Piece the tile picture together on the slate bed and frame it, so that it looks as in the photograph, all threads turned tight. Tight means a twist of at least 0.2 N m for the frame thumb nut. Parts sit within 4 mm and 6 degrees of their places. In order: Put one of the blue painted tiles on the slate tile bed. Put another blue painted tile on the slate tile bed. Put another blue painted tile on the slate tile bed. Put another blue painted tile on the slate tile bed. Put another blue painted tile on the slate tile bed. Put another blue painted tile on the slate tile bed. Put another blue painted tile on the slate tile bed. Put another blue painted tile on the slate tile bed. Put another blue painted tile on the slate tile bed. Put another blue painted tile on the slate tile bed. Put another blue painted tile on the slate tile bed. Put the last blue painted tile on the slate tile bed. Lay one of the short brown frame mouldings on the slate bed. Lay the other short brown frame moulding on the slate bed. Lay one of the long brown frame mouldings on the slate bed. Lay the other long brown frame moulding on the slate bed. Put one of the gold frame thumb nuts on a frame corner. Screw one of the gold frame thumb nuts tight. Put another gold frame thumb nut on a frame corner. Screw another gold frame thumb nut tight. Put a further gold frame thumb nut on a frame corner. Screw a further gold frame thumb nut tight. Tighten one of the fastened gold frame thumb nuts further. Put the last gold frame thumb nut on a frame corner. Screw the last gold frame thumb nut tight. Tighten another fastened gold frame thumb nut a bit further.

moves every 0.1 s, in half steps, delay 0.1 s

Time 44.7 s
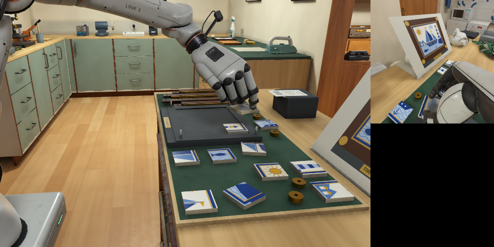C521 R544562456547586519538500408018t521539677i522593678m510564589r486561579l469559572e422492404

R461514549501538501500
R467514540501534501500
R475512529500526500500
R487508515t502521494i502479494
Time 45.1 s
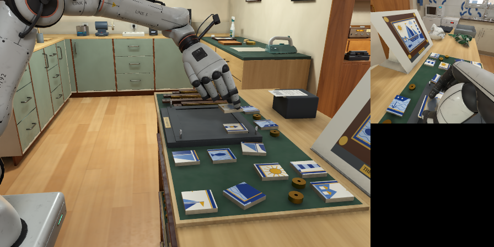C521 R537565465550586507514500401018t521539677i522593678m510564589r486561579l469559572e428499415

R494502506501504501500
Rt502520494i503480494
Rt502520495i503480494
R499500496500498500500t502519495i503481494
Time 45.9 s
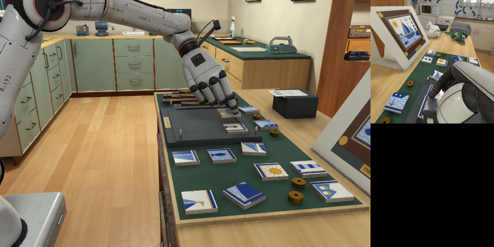C521 R537569465550587507513500401019t521539677i522593678m510564589r486561579l469559572e429500416

R499522499
R499518499
R500512497
R503506497i502479494r499500500
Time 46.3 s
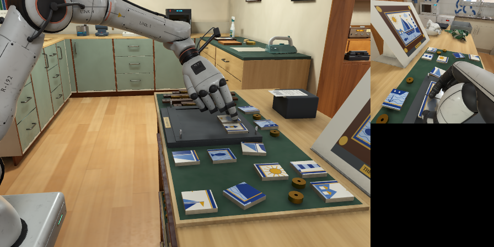C521 R538575465550586507513500401018t521539677i523593678m510564589r486561579l469559572e429501417

R501502499t501516496i501485496m499499504r500499502l501499502
Rt501505498i500495498m499497510r500497508l501498504
Rt500498500i499503500m500498510r501495510l501497510
Rt500497500i499504500r500498510l501498506
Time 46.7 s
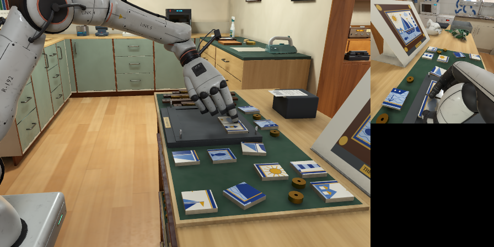C521 R538575465550587507513500401017t521539676i522594678m509561596r486559584l469557575e430501417

Rt500496500i499504500m500500503l500499503
R499496499497500500500t500498500i500501500m500500503r500500503l500500502
R496494501484500498500i500501500m500500503r500500502
R491492505472500497500m500500503r500500502l501500502
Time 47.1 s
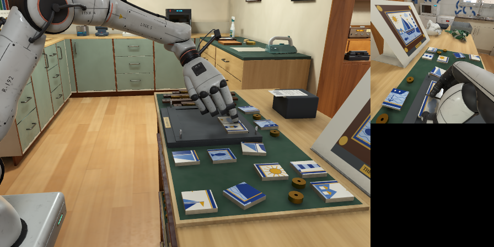C521 R538575464550587503513495401022t521536676i522598678m509561602r486557593l469556582e430502419

R492494500480500497500m499500503l501500502
R497498489i500499500m499501503
R500498483
R500498489
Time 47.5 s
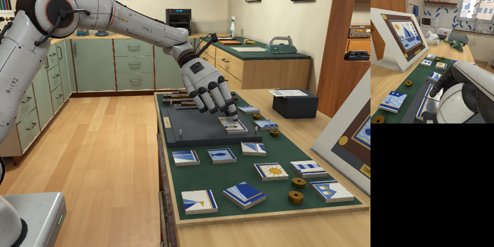C521 R537574463551586495513487402023t521535676i522598678m509561605r486557594l470556584e431503421

hold
R499498496
hold
Rt500501500
hold
R499492499t500502500
R497482500
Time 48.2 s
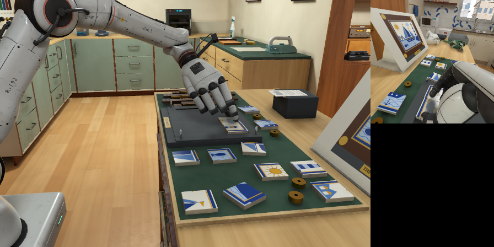C521 R537574463551586495513487402024t521535677i522598678m509562605r486557594l470556584e431503420

R497464500
R500454494t500499500i499500500
R515460464
R531474429503500500500
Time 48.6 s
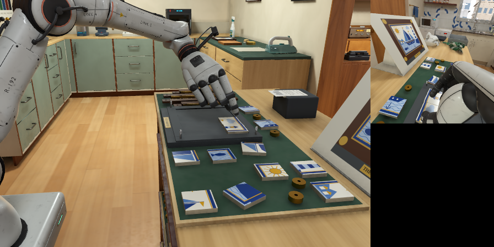C521 R538567462551586495513487402023t521536677i521598678m509562605r486557594l470556584e430501418

R543482398506500500500
R549484384508500500500
R552488378508500500500
R552492375507502502500
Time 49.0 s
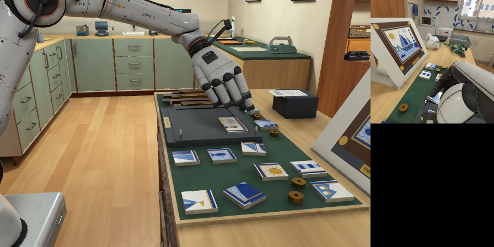C521 R546564444551586499514490401023t521535677i521598678m509562605r486557594l470556584e429497409

R551498377506502500500
R551504379506500500500
R549514384507500499500
R543524395506502500500
